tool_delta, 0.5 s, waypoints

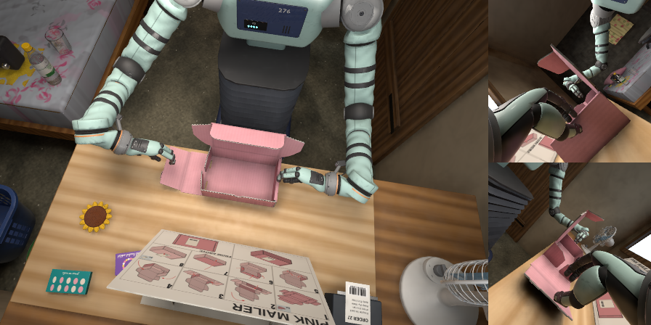R -190 766 330, 30 95 -5, 94 -30 -15, 30, tips 12 18 105, 17 61 105, 3 61 105. L 152 774 278, -68 73 9, 72 69 -12, 13, tips 13 -27 105, 18 -51 105, 3 -53 105. Base. Camera 1600, 4 92 39, 100 -5 0

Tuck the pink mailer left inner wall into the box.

R499493520491500500501t500500499i500500500m500500500 L501504511497502500497t500500500i500501500m500504501 B500500500
